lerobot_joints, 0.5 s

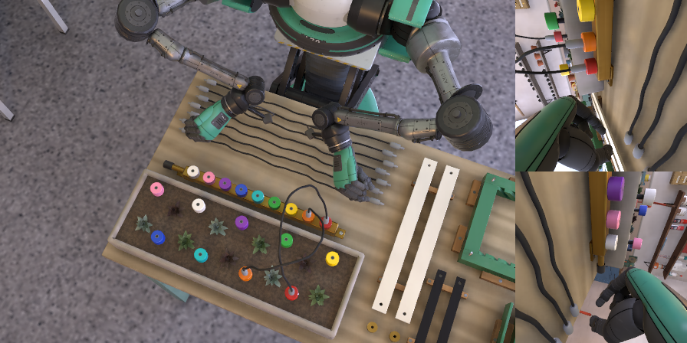R joints 113 37 -127 134 42 -115 78, 405 -240 54, 0 -82 -57, 100 0 0, 6, tips 15 32 124, 16 62 126, 7 44 74, -10 40 66, -22 39 59. L joints 114 40 -128 135 40 -114 76, 404 254 56, 0 82 -57, -100 0 1, 7, tips 15 -31 124, 15 -64 126, 6 -43 74, -9 -40 66, -22 -39 59. Torso joints 206. Base. Camera 903 270 1413, -31 -20 -93, -40 92 -7
{"right_j1.pos": 112.8, "right_j2.pos": 36.9, "right_j3.pos": -127.0, "right_j4.pos": 133.7, "right_j5.pos": 41.6, "right_j6.pos": -114.8, "right_j7.pos": 78.1, "right_grip.pos": 6, "right_thumb_x.pos": 14.5, "right_thumb_y.pos": 32.0, "right_thumb_z.pos": 124.1, "right_index_x.pos": 15.7, "right_index_y.pos": 62.2, "right_index_z.pos": 125.8, "right_middle_x.pos": 6.7, "right_middle_y.pos": 43.9, "right_middle_z.pos": 73.8, "right_ring_x.pos": -9.9, "right_ring_y.pos": 40.2, "right_ring_z.pos": 65.7, "right_little_x.pos": -21.7, "right_little_y.pos": 39.3, "right_little_z.pos": 59.1, "left_j1.pos": 114.2, "left_j2.pos": 39.7, "left_j3.pos": -128.4, "left_j4.pos": 134.9, "left_j5.pos": 40.4, "left_j6.pos": -113.7, "left_j7.pos": 76.4, "left_grip.pos": 7, "left_thumb_x.pos": 14.6, "left_thumb_y.pos": -31.5, "left_thumb_z.pos": 123.8, "left_index_x.pos": 15.2, "left_index_y.pos": -63.7, "left_index_z.pos": 125.7, "left_middle_x.pos": 6.0, "left_middle_y.pos": -43.4, "left_middle_z.pos": 74.4, "left_ring_x.pos": -9.4, "left_ring_y.pos": -39.7, "left_ring_z.pos": 65.9, "left_little_x.pos": -21.5, "left_little_y.pos": -39.1, "left_little_z.pos": 59.1, "t1.pos": 205.6, "forward.pos": 0.0, "left.pos": 0.0, "turn_left.pos": 0.0}

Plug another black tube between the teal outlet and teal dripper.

{"right_j1.pos": 108.0, "right_j2.pos": 33.9, "right_j3.pos": -130.4, "right_j4.pos": 130.0, "right_j5.pos": 37.8, "right_j6.pos": -113.3, "right_j7.pos": 81.4, "right_grip.pos": 6, "right_thumb_x.pos": 14.8, "right_thumb_y.pos": 31.7, "right_thumb_z.pos": 123.7, "right_index_x.pos": 15.7, "right_index_y.pos": 62.4, "right_index_z.pos": 125.8, "right_middle_x.pos": 6.7, "right_middle_y.pos": 43.9, "right_middle_z.pos": 73.1, "right_ring_x.pos": -10.1, "right_ring_y.pos": 40.3, "right_ring_z.pos": 65.2, "right_little_x.pos": -21.5, "right_little_y.pos": 39.1, "right_little_z.pos": 58.8, "left_j1.pos": 108.6, "left_j2.pos": 37.4, "left_j3.pos": -131.5, "left_j4.pos": 131.2, "left_j5.pos": 35.3, "left_j6.pos": -112.2, "left_j7.pos": 79.9, "left_grip.pos": 7, "left_thumb_x.pos": 14.5, "left_thumb_y.pos": -31.6, "left_thumb_z.pos": 123.8, "left_index_x.pos": 15.0, "left_index_y.pos": -63.9, "left_index_z.pos": 125.7, "left_middle_x.pos": 6.2, "left_middle_y.pos": -43.4, "left_middle_z.pos": 73.6, "left_ring_x.pos": -9.5, "left_ring_y.pos": -39.7, "left_ring_z.pos": 66.0, "left_little_x.pos": -21.3, "left_little_y.pos": -39.9, "left_little_z.pos": 58.4, "t1.pos": 206.7, "forward.pos": 0.0, "left.pos": 0.0, "turn_left.pos": 0.0}
